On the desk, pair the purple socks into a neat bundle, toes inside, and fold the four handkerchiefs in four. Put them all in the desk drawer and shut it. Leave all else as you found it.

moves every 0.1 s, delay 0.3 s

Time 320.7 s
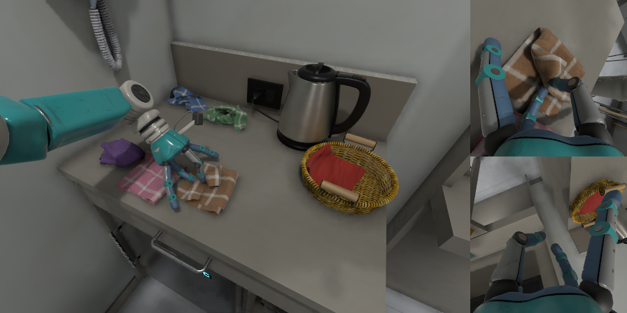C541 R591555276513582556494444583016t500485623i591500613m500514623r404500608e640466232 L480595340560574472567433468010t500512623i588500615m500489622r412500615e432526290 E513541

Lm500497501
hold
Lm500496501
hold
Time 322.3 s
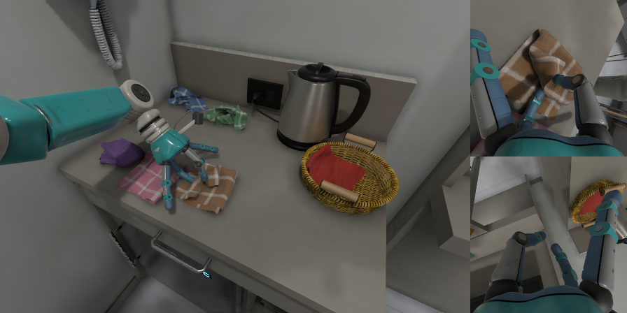C541 R591555276513582556494444583016t500485623i591500613m500514623r404500608e640466232 L480594340560575472568433468020t500517623i596500608m500484623r404500608e432526290 E513541

L493491503m500501499
L493492503m500503499
L494494502
L496494502
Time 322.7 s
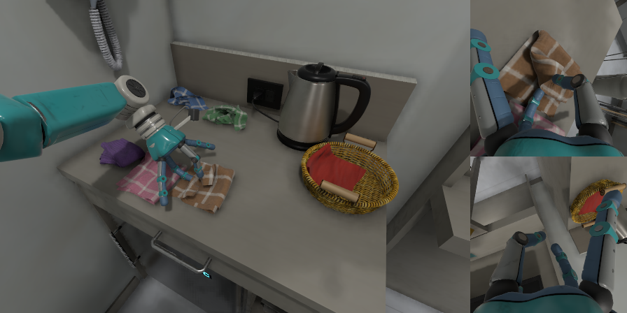C541 R591555276513582556494444583016t500485623i591500613m500514623r404500608e640466232 L477592341560575472567433468023t500517623i596500608m500480624r404500608e431526290 E513541

L498496501
hold
hold
L500498499t500501500m500499500
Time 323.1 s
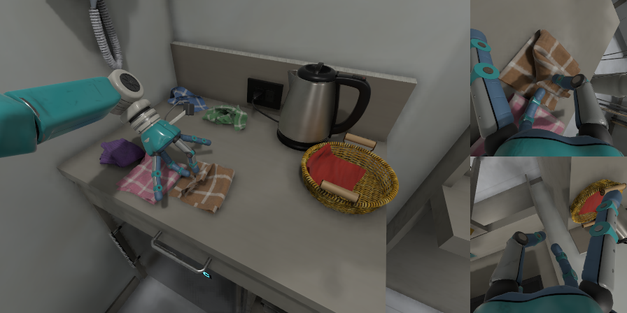C541 R591555276513582556494444583016t500485623i591500613m500514623r404500608e640466232 L475590343560574472567433468021t500517623i596500608m500483623r404500608e429526290 E513541

L500496499502502500500t500509500m500491500
L500494499505504501500t500514500m500486500
L501492499508506502500m500488500
L501490498510507502500
L501489498511509502500
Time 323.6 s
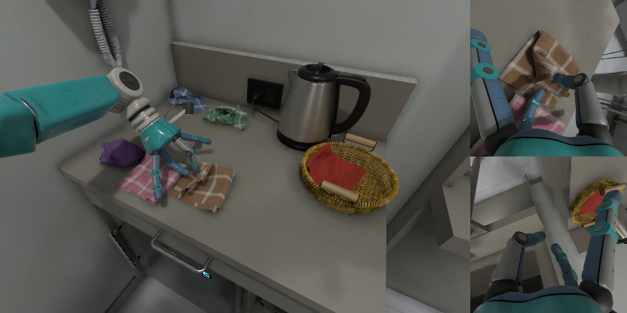C541 R591555276513582556494444583016t500485623i591500613m500514623r404500608e640466232 L475589343560575472567434466029t500521623i596500608m500479623r404500608e429526290 E513541

L502489498512510502500
L503489498512510503500
L502490497512510503500e490504493
L503490497513510502500
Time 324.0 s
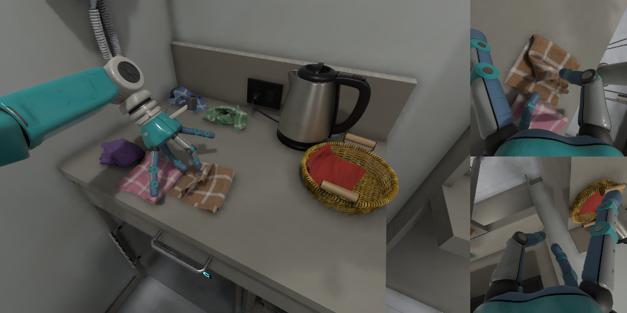C541 R591555276513582556494444583016t500485623i591500613m500514623r404500608e640466232 L475585342554581478564443448047t500531623i596500608m500470623r404500608e426530286 E513541

L503491497513509502500
L503492497512509503500
L503493498512510503500
L504495498512510503500
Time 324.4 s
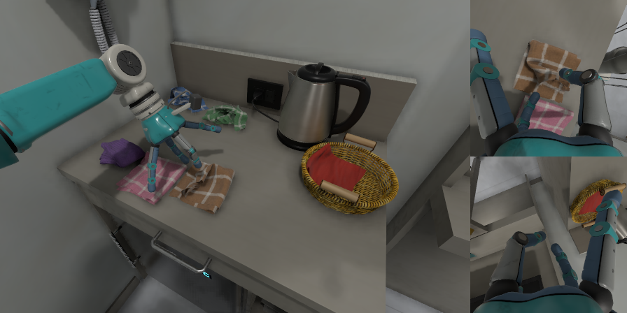C541 R591555276513582556494444583016t500485623i591500613m500514623r404500608e640466232 L476582342548587486557458429048t500531623i596500608m500469623r404500608e422532283 E513541

L504496497512510502500
L504497496511511503500
L503498497509512505500
L504498498507513505500
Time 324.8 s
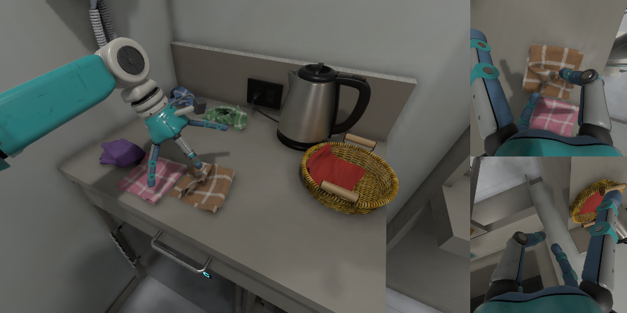C541 R591555276513582556494444583016t500485623i591500613m500514623r404500608e640467232 L478580341542591496546475415048t500531623i596500608m500469623r404500608e419534280 E513541

L505498498505514506500
L506499497505514507500
L507499497505513506500
L507499496505514506500
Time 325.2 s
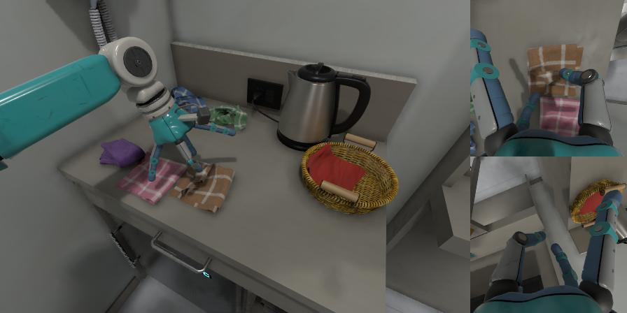C541 R591555276513582556494444583016t500485623i591500613m500514623r404500608e640467232 L479580340536593501530489405048t500531623i596500608m500469623r404500608e418534280 E513541

L507499496505514506500
L508499496505514506500
L508500495505514506500
L509500496505513506500
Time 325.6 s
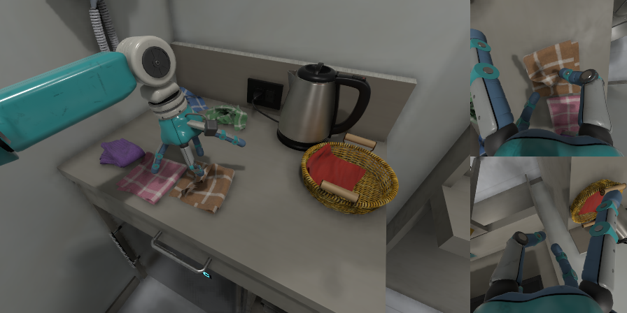C541 R591555276513582556494444583016t500485623i591500613m500514623r404500608e640467232 L482580339526596502510499400048t500531623i596500608m500469623r404500608e420532283 E513541

L509500496506513506500
L509501495506514507500
L510501496505514507500
L509501496504513506500
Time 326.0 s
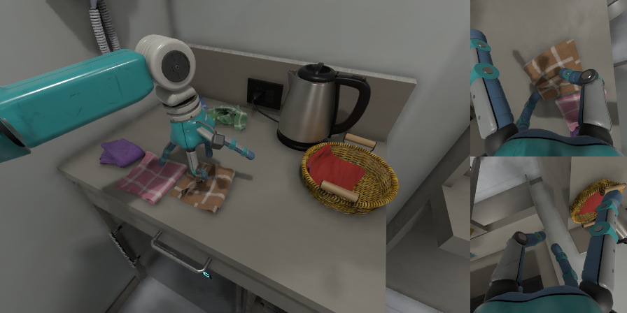C541 R591555276513582556494444583016t500485623i591500613m500514623r404500608e640467232 L486580338518598505489507401048t500531623i596500608m500469623r404500608e422530285 E513541

L508501496504511505500
L507501496504509504500
L505501497503507503500
L503499498
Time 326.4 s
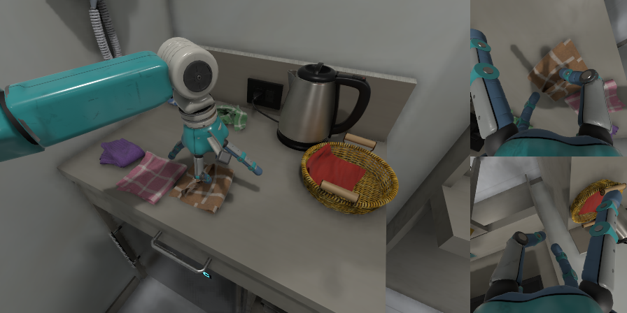C541 R591555276513582556494444583016t500485623i591500613m500514623r404500608e640467232 L489581336510599509470512405048t500531623i596500608m500469623r404500608e426529287 E513541

hold
hold
hold
L500502499499500500500
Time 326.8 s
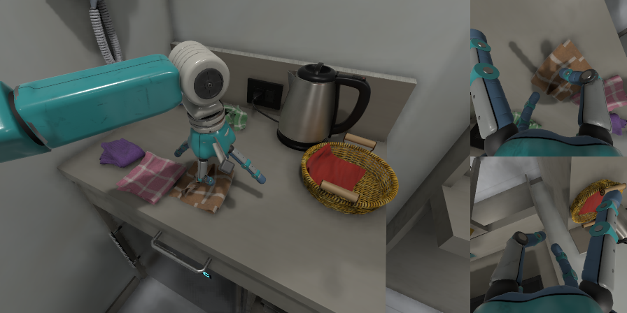C541 R591555276513582556494444583016t500485623i591500613m500514623r404500608e640467232 L491582335507599512460514410048t500531623i596500608m500469623r404500608e427528288 E513541

L500505499
L499508500498501501500
L498510500498501502500
L498510500498501502500
L498510500497500502500
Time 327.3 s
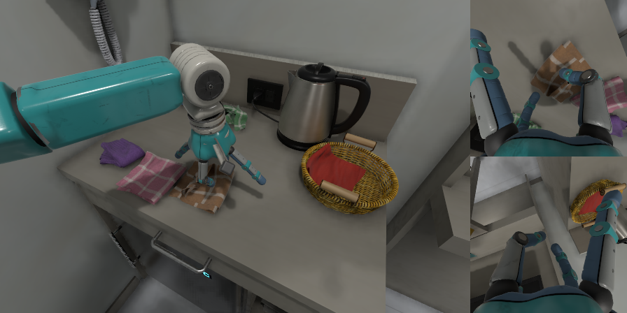C541 R591555276513582556494444583016t500485623i591500613m500514623r404500608e640467232 L492583335507599511460513409048t500531623i596500608m500469623r404500608e428528288 E513541

L498510500497500501500
L497509501497501501500
L494508502
L492507503
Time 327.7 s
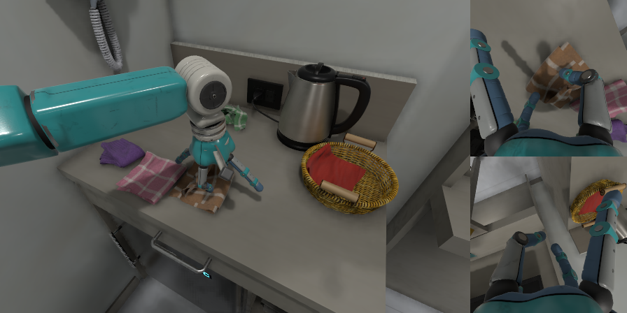C541 R591555276513582556494444583016t500485623i591500613m500514623r404500608e640467232 L491588335504600508458509410048t500531623i596500608m500469623r404500608e430528288 E513541

L489505504
L489503504
L489501504
L489499505
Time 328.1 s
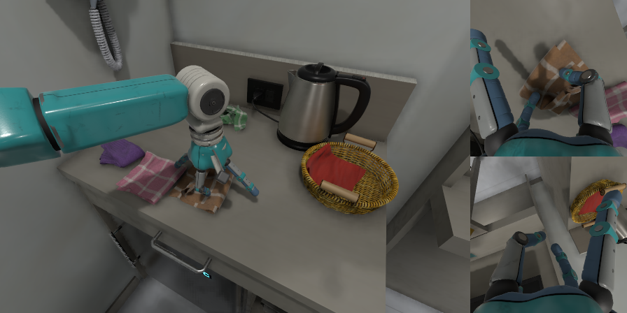C541 R591555276513582556494444583016t500485623i591500613m500514623r404500608e640467232 L488593336503600504458505410048t500531623i596500608m500469623r404500608e431528288 E513541

L488499505
L488499505
L488499505
L488499505
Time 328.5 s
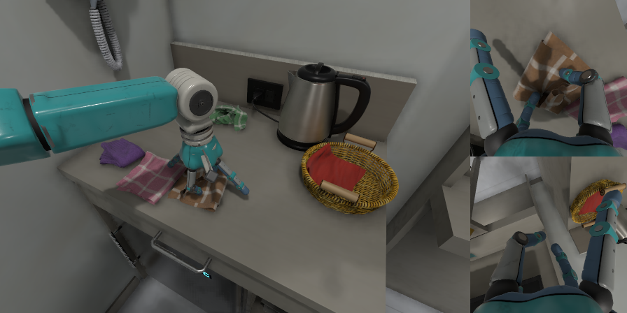C541 R591555276513582556494444583016t500485623i591500613m500514623r404500608e640467232 L484594338503600504458505410048t500531623i596500608m500469623r404500608e428528288 E513541

L488499505
L488498506
L488498505
L488498505
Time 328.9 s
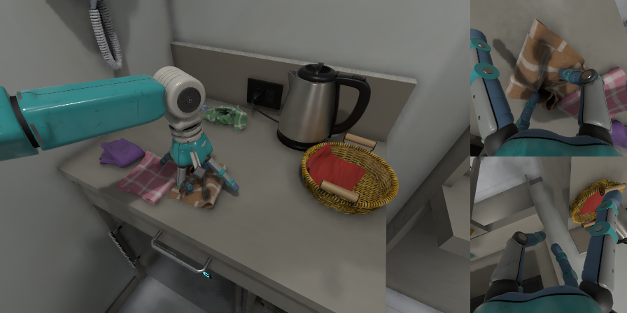C541 R591555276513582556494444583016t500485623i591500613m500514623r404500608e640467232 L478594341503600504457505410048t500531623i596500608m500469623r404500608e425527289 E513541

L488496505
L490494504
L494493502
L498492500
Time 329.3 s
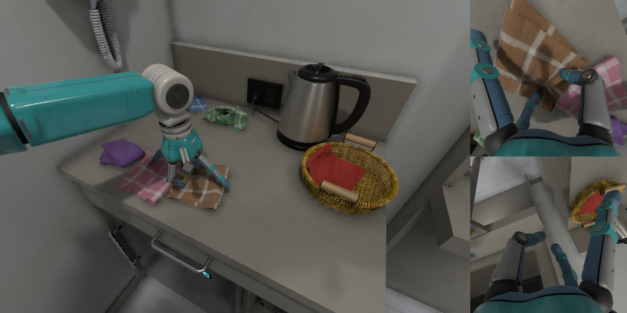C541 R591555276513582556494444583016t500485623i591500613m500514623r404500608e640467232 L473594344503600504458505410048t500531623i596500608m500469623r404500608e422527289 E513541

L501490499
L503488498
L505487497
L506488497
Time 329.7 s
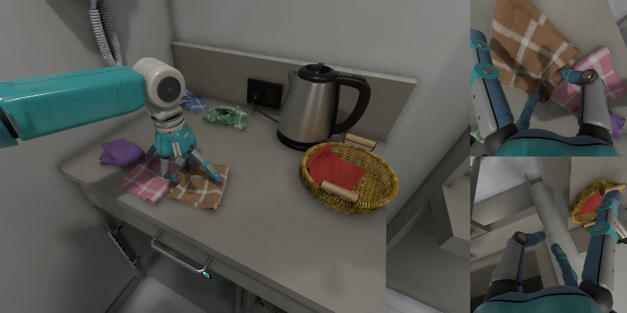C541 R591555276513582556494444583016t500485623i591500613m500514623r404500608e640467232 L470591345503600504457505410048t500531623i596500608m500469623r404500608e420526290 E513541

L507490497
L507492497
L504495497
L501497498
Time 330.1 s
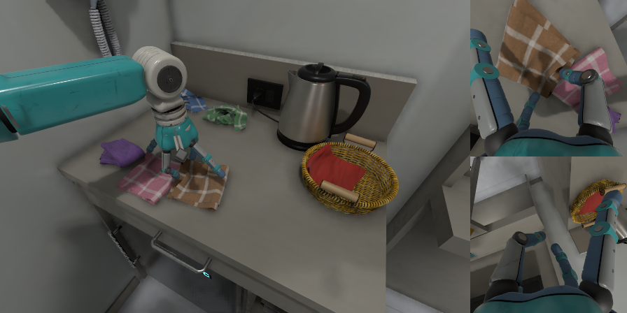C541 R591555276513582556494444583016t500485623i591500613m500514623r404500608e640467232 L472587344503600504458505410048t500531623i596500608m500469623r404500608e419525290 E513541

hold
hold
L502500502500498501500t500497500m500503500
L504502504499496501500t500496499i499500501m500506498
